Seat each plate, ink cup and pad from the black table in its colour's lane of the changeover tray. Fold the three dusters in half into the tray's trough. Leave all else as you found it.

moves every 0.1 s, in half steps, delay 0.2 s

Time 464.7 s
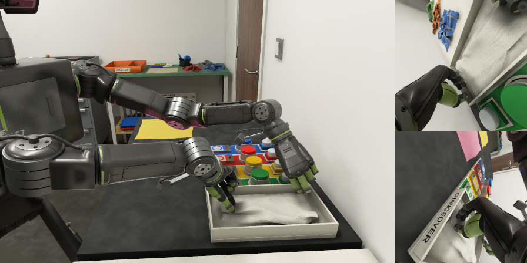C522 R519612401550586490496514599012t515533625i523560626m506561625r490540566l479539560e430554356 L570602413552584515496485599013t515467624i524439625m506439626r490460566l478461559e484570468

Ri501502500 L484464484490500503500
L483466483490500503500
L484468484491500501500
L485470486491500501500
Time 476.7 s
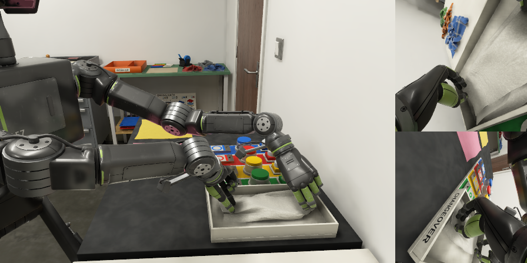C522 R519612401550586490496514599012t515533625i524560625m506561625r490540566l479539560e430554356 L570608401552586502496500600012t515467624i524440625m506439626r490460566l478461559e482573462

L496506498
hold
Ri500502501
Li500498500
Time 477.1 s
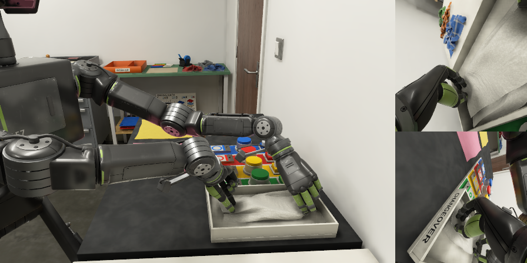C522 R519612401551586490496514599012t515533625i524560625m506561625r490540566l479539560e430554356 L570610401552586502496500600012t515467624i524441625m506439626r490460566l478461559e482573461

hold
R497496500 L497498500
R497482500 L497482500i501498501
R497462500 L497462500
R494444499i500499500 L494444502
R488434501 L487438502i500501500
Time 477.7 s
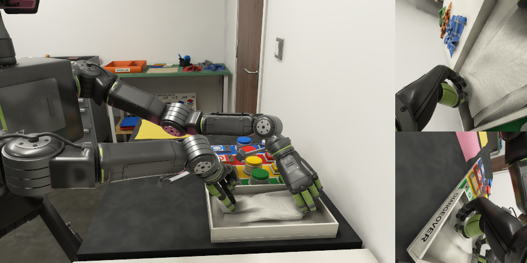C522 R520608401550586490496514599013t515533625i524562626m506561625r490540566l479539560e430552355 L570607401551586502496500600013t515467624i524439626m506439626r490460566l478461559e482572462

R477440502500502507500 L472444503497502510500e508482514
R463452504500504514500 L461458503494504519500
R449468504500506520500 L450472506493504525500
R435480505499508526500 L440482506494504529500
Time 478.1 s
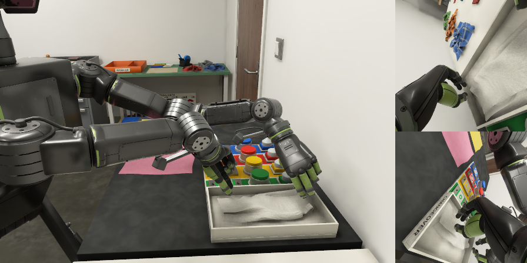C522 R515596401546588489497514599012t515534625i524561626m506561625r490540566l479539560e429544351 L565596401546589499498502600013t515467624i524440626m506439626r490460566l478461559e484570465

R429486507501508529500 L436486506492504530500
R429488507501506529500 L436486506491504529500
R429490507499506530500 L439486507494506529500
R427490508499508530500 L439486507494506529500
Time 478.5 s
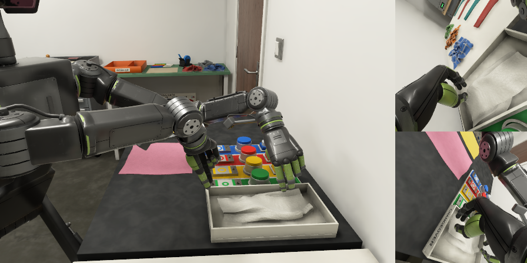C522 R500593402527595487499514599012t515533625i524561626m506561625r490540566l479539560e427538346 L551594402526596492500508600012t515467624i524440626m506439626r490460566l478461559e483572470

R433490506500508527500 L443486506493504527500
R442492505500506524500 L449488504493504525500
R453494504501504519500 L461490503496504518500
R467494502499504513500 L470494502498502514500
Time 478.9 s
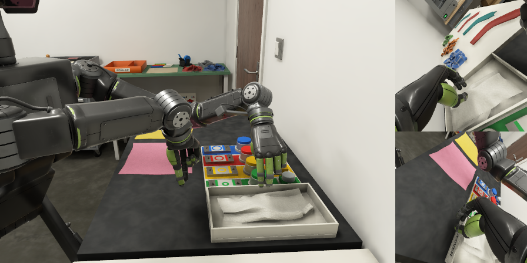C522 R487592403508598485501515599012t515534625i524561626m506561625r490540566l479539560e426536343 L540592403509599487501513599012t515467624i524440626m506439626r490460566l478461559e482574472

R481496501500502507500
L493496500
hold
L497498500
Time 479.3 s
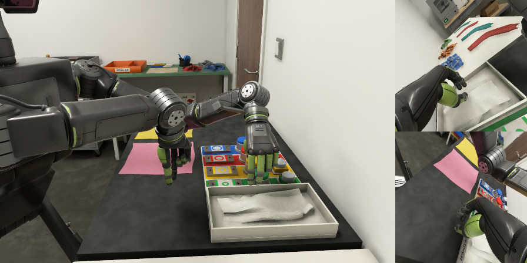C522 R481592404500599485502515599012t515534625i524561626m506561625r490540566l479539560e425535342 L535591403500599485501515599012t515467624i524440626m506439626r490460566l478461559e481576473

hold
hold
L496498498
hold
L496498498
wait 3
L490506497502500499500t500512500i500488500m500488500
L481514494506498498500t500518500i499484500m500482500
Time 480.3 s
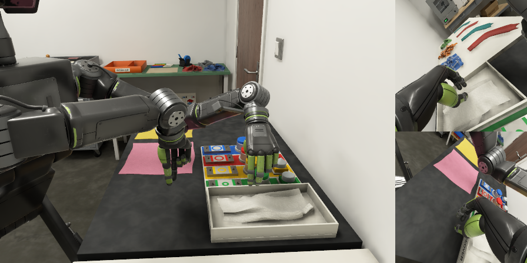C522 R481592404500599485502515599012t515534625i524561626m506561625r490540566l479539560e425535342 L534591403500599485501515599012t515467624i524440626m506439626r490460566l478461559e481576473

L473522493512496496500i500484500
L470526492514494495500
L470532492512494496500
L474534494510494497500
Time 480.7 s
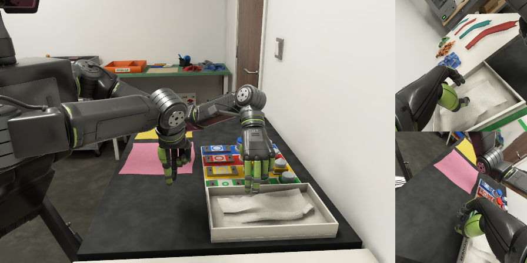C522 R481592404500599485502515599012t515534625i524561626m506561625r490540566l479539560e425535342 L531595402502600491500509600045t515483624i524424626m507423626r490460566l478461559e480579474

L482536496509498499500
L490534497
L494528499500500500500
L497518500
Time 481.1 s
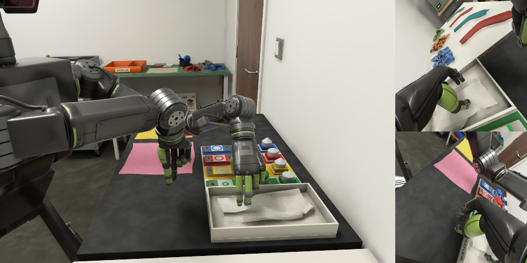C522 R481592404500599485502515599012t515534625i524561626m506561625r490540566l479539560e425535342 L527603401504600498497502600048t515485624i524422626m507422626r490460566l478461559e477583475

L498508501
hold
hold
L497496500
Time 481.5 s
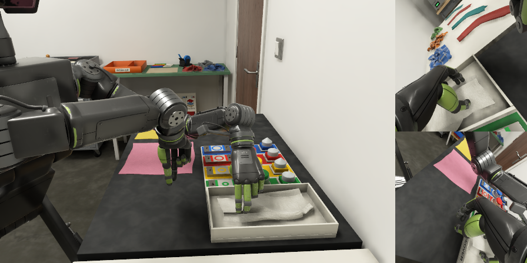C522 R481592404500599485502515599012t515534625i524561626m506561625r490540566l479539560e425535342 L527607401503600498497502600048t515485624i524422626m507422626r490460566l478461559e477584475

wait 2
L497500500
L497504500
L497508500
L496508501
L496508501
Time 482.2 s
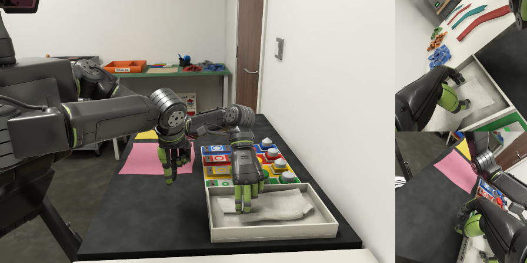C522 R481592404500599485502515599012t515534625i524561626m506561625r490540566l479539560e425535342 L527608401504600498497502600048t515485624i524422626m507422626r490460566l478461559e476585475

L498508501
L498508501
L497508500
L497508500
